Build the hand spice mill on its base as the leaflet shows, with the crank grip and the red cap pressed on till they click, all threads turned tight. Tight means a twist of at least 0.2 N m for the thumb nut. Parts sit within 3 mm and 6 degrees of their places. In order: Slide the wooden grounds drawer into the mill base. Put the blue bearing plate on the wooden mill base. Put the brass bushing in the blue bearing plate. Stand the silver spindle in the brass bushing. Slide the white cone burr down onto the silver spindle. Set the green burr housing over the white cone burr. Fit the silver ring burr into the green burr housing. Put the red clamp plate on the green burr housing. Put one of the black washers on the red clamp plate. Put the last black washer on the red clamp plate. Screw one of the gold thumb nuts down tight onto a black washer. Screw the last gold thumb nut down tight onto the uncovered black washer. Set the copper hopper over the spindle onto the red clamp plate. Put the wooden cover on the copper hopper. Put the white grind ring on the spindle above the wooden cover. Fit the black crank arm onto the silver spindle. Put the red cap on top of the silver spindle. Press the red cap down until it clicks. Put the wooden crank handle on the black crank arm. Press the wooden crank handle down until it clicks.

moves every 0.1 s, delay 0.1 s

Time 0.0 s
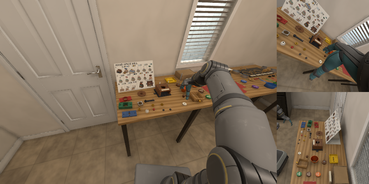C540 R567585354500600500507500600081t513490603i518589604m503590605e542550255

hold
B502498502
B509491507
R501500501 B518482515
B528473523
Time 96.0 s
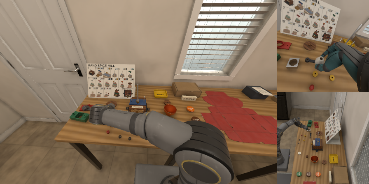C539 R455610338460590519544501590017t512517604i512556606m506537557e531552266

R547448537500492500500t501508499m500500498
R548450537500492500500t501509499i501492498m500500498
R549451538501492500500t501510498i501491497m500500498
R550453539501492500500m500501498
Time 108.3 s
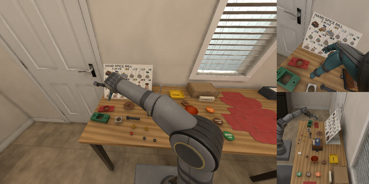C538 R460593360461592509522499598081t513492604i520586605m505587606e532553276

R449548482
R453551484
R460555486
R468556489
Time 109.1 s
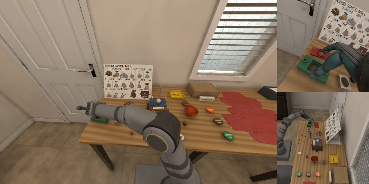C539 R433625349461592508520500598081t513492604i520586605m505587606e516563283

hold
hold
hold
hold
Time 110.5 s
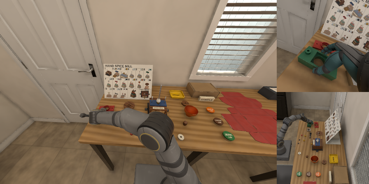C539 R433638348460591509521499598058t513505604i520575605m505575605e513566284

Rt500505500i500496500m500495500
R501501500t500499500i500495500m500495500
Rt500507500i500497500m500497500
Rt501521498i499492500m500492499
Rt502533494i499486499m500487497
Rt502534492i499484498m500485496
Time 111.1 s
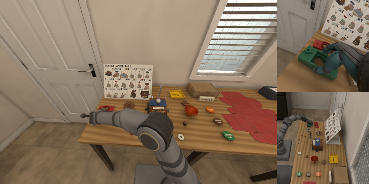C539 R432638348460591509520500598052t513507604i520571605m505571605e513566284

R501500501t502534492i499482498m500483496
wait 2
R501492501t502534491
R503482501
R509468503500499500500
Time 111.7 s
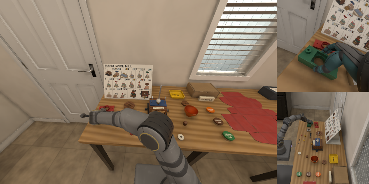C539 R433638348460591508521500598050t513509605i520571605m506571605e513566284

R518455504
R531447506500498500500
R541444508500498500500
R550445510501497500500
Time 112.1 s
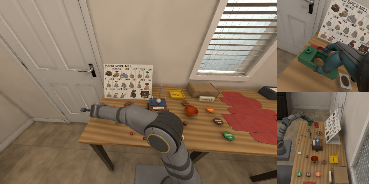C539 R438626349460591508519500598050t512509605i520571605m506571605e518562282

R555447511
R559451512500497500500
R561453512
R562455513500497500500
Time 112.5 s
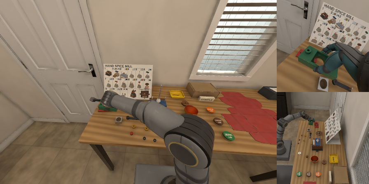C539 R454610353460591507517500599050t512509605i520571605m506571605e529556274

R563457512
R564459513500497500500t504534491m499483496
R566460513
R566461513500497500500
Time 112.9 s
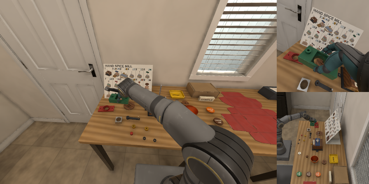C539 R472598356460591506514500599050t513509605i520571605m505571605e536553265

R567462513
R567464513501497500500
R568465514
R569467514501497500500
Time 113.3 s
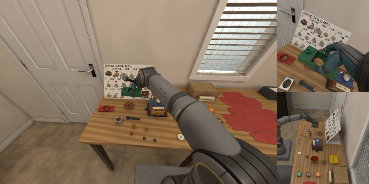C538 R494585363459591506513500599050t513509605i520571605m505571605e539550261

R569468514500497499500
R570471514
R571473515500497499500
R572478515
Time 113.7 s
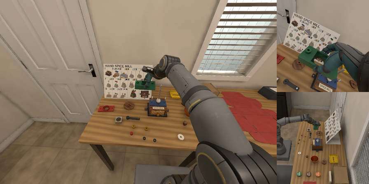C538 R515575367460591505510500599050t513509605i520571605m505571605e541550262

R570485514500498500500
R557503511500498500500
R541522508
R523539504
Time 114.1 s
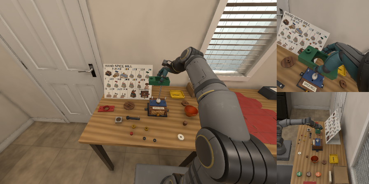C538 R534572371459591504508500600050t513509605i520571605m505571605e543550267

R511547502
R504551501
R502551500
R501547500
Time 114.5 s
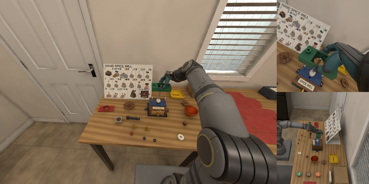C538 R538586372459591504507499600050t513509605i520571605m505571605e544550267

R501539500
R501526500
hold
hold
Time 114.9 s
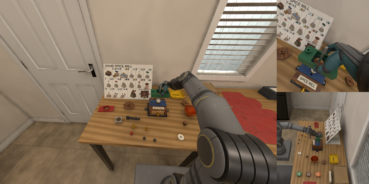C538 R538598372459591504508499600050t513509605i520571605m505571605e544550267

hold
hold
R500499500
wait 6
R501500500500499501500
R500502500499499501500
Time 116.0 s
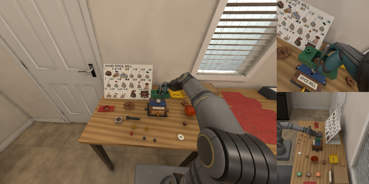C538 R538599372460591504508499600050t513509605i520571605m505571605e544550267

R500504500
R500505500
R500505500
R501505500
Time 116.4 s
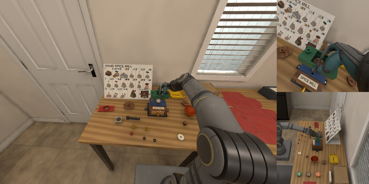C538 R538600372459591502507500600050t513509605i520571605m505571605e544550268

R501506500
R501507500
R501507500
R501507500
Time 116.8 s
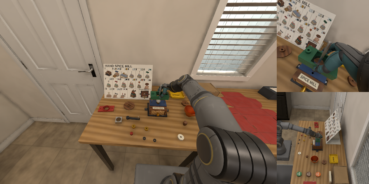C538 R538602372459591502507500600050t513509605i520571605m505571605e544550268

R501507500
R501507500
R501507500
R500507500
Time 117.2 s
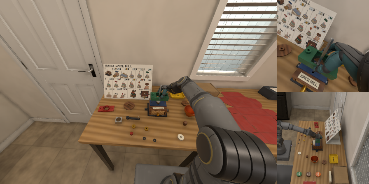C538 R538604372459591502507500600050t513509605i520571605m505571605e544550268

R500507500
R501507501
R501507501
R501507500
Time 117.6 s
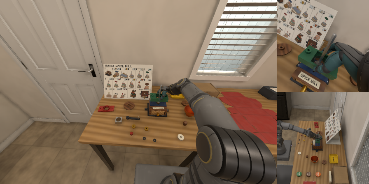C538 R538607372459591502507500600050t513509605i520571605m505571605e544551269

R501507500
R501506500
R501506500
R501506500
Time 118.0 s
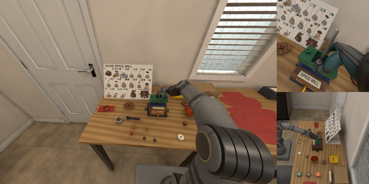C538 R538609372459591502507500600050t513509605i520571605m505571605e544551269

R501507500
R500507500
R500507500
R500507500
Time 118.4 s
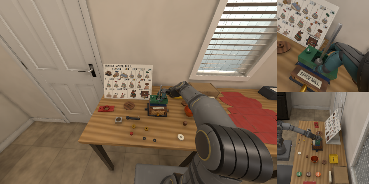C538 R538612372459591502507500600050t513509605i520571605m505571605e544551270

R501507500
R501507500
R501507500
R501507500
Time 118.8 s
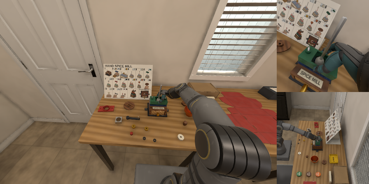C538 R538614372459591502507500600050t513509605i520571605m505571605e544551270

hold
hold
hold
hold
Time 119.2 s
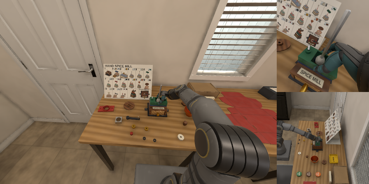C538 R538616372459591503507500600050t514509605i520571605m505571605e544551271

R500501500t502519497i499490499m500490498
Rt500502500i500499500m500499500
Rt500499500i500501500m500501500
Rt500499500i500502500m500502500
Rt500499500i500502500m500502500
Rt500498500i500502500m500502500
Rt500491499i500507500m500507500
Rt499492500i500508500m500508500
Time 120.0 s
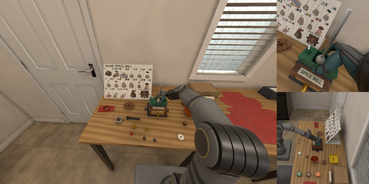C538 R538616372459591502507500600056t513505605i520574605m505574605e544551271

Ri500505500m500505500
Rt500499500i499500500m500501500
R503496501t500501500m500499500
R506489500
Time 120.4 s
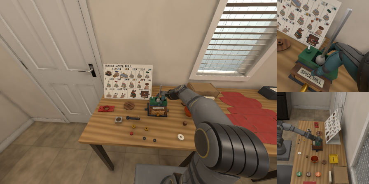C538 R538616372459591502507500600070t513498604i520581606m506581605e544551271

R510480500500498500500i500499500m500499500
R513470499500494501500
R516463499500490501500
R517459498500487500500
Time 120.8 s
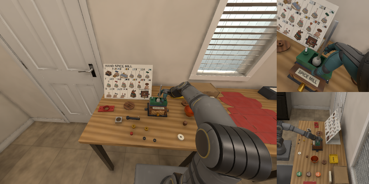C538 R541610372458591501504500600068t513499604i520579606m506580605e545551270

R517460498500486500500
R515466498500487500500
R511475499500490500500
R507485499
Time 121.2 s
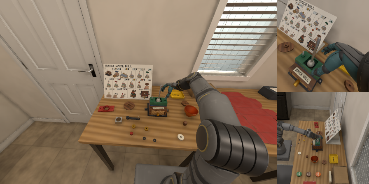C538 R545599371459591496490500600068t513499604i520579606m506580605e546551272

hold
hold
hold
hold
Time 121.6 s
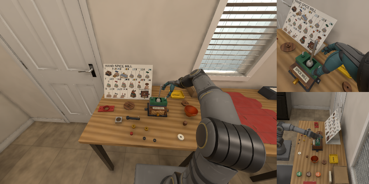C538 R546596370459591494486500599068t513499604i520579606m506580605e547552274

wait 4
R500500500
hold
hold
Ri500501500
R500500501t500498500i499503500m499491499
Rt500495500i496506500m499470487
Rt500492499i494507498m499460468
Rt500493499i494506498m500470462
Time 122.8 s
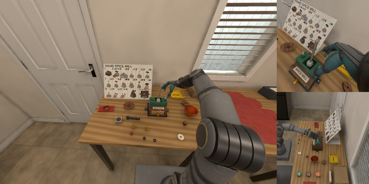C538 R546596370459591494486500599064t513495604i517585605m505558598e547552274

Rm501487471
Rm501497487
Rm500499495
hold
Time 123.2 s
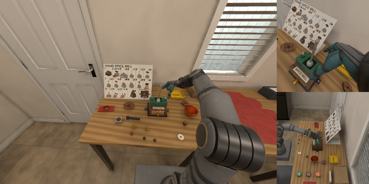C538 R546596371459591494486500599060t513490603i513587604m505537563e547552274

R498493499500497500500t500504501i500495501
R494478499500492500500
R487461497500486500500t500506501i500495501
R479447496500481500500t500505501i500501500
R470442493500478500500t500514502i500492501m501500498
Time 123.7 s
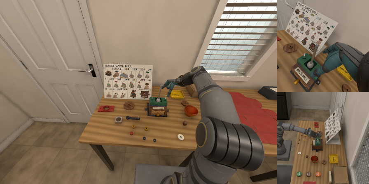C538 R545591370459591492480500598052t513494604i513579607m505537562e547552275

R459443490500476500500t500502500i500502499m501500500
R449453488499476500500t500507501i500496501
R440467485499475500500t500496499i500507498m500500501
R434484484500475500500t500502500i500499500
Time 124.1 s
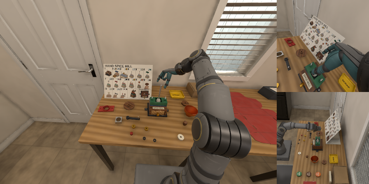C538 R534575367463591483458500591043t513501605i513578607m506537562e547554280

R431502483500475501500t501514500i501485501m500500498
R431517483500475501500t501529498i501473498m500500497
R434529483500475501500t502529496i502474496
R437537484500475500500t499484499i499519497m500500502
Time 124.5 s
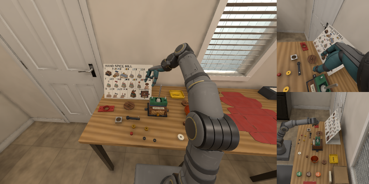C538 R514572362469591474436500577022t513514606i513562608m506537560e544554282

R441543485500475500500t499495500i499507499
R444548486500475500500t499491500i499509499
R447552487500475500500t500495499i500503499
R449555487500475500500t500487499i500512499
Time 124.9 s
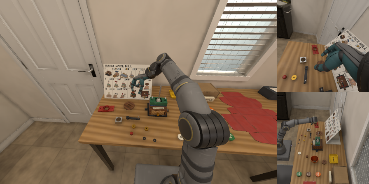C538 R496584358477591466418501558021t513516605i513563606m506537562e541555284

R451558488500475501500t500484500i500516500
R455560488500476501500t500488500
R458562489500476501500
R461562490500476500500
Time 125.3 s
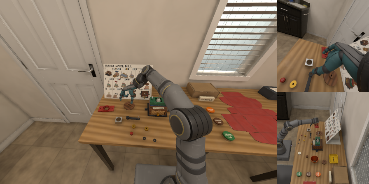C538 R481601354486591461406501534045t513500605i513579606m506537562e537559291

R465563491501476500500
R472560493501478500500
R481552494501481500500
R488540496500486501500
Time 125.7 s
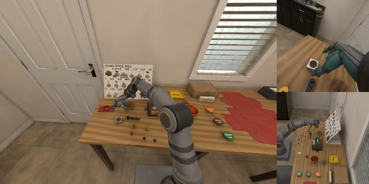C538 R470620351496591459401501510048t513498605i513581606m506537562e532567301

R495524498
hold
R500503500500499500500
hold
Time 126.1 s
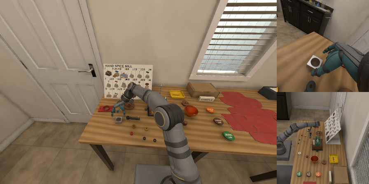C539 R465633347501591459400500496048t513498605i513581606m506537562e528574303

hold
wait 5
R502499500
hold
hold
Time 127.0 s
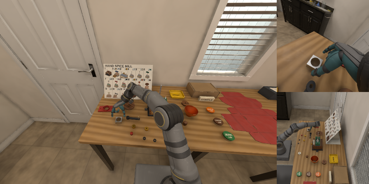C539 R465633347502591459400500496048t513498605i513581606m506537562e528575303

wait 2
R501504496t500504500i500496500
R501508493500499500500
R501513491t500504500i500496500
R501514492501499500500t500504500i500497500
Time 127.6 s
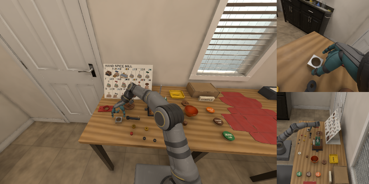C539 R465634346502591459400500496044t513501605i513577606m506537562e528574303

R501513495t500504500i500497500
R500510497i500497500
R500507499t500503500i500497500
R500504499t500503500i500496500
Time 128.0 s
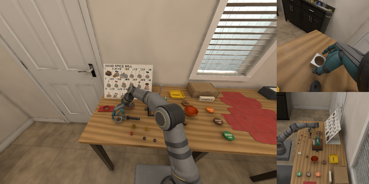C538 R467636347502592460400500497038t513505605i513574606m506537562e529572305

Rt500503500
Rt500503500i500496500
R501500500t500503500i500496500
Rt500503500i500496500
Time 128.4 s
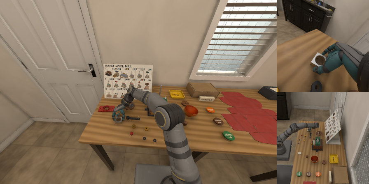C539 R465639344502592460400500495033t513508605i513570606m506537562e528574303

Rt500504500i500495500
Rt500504500i500495500
Rt500504500i500500499
Rt500502499i500496499
Rt500507499i500491499m500500498
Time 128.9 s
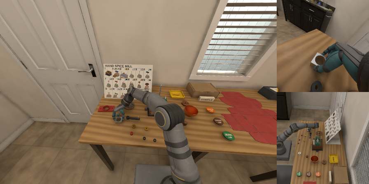C539 R465639344502592460400500495027t513512605i513566606m506537562e528574303

R501499500t500512498i501485498m500500497
Rt501513499
Rt501515498i502486497m500500497
hold
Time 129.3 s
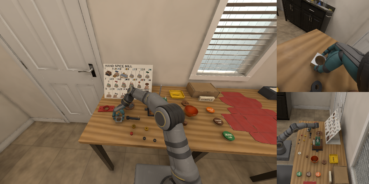C539 R465639344502592460400500495025t513512604i512563605m506537559e528574303

Rm500500497
hold
hold
R501491500500501500500m500500498
R502483500500503500500
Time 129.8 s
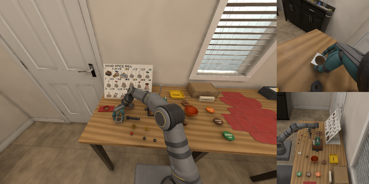C539 R465639344502592460400500495025t513512604i513563605m506537556e528574303

R507470502500509501500
R513462504500516501500m500501498
R520455507500521500500
R526453508500524500500
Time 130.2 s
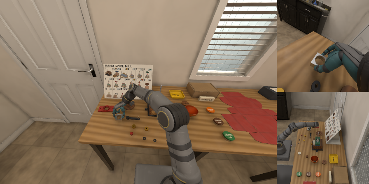C539 R467631345498592460400500505026t512512604i513563605m506537554e530570300

R531454510500526500500
R535455511500526500500
R538457512500527500500
R539458512499526500500
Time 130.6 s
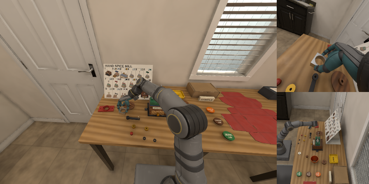C538 R477615351487592462405500533026t512512604i513563605m506538553e536560292

R540460513500526500500
R541461513500526500500
R542462513500526500500
R542463513500526500500
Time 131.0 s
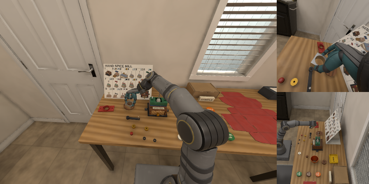C538 R489603355477592467418500557026t512512604i513563605m506538553e540555283

R543464514500527500500
R543465514500527500500
R544465514500527500500
R545466514500526500500
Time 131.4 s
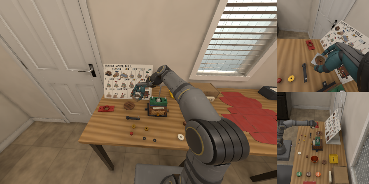C538 R501593359469592475437500578026t512512604i513563605m506538553e541552275

R545467514500526500500
R546468515500526500500
R545469515500526500500
R547470515500526500500
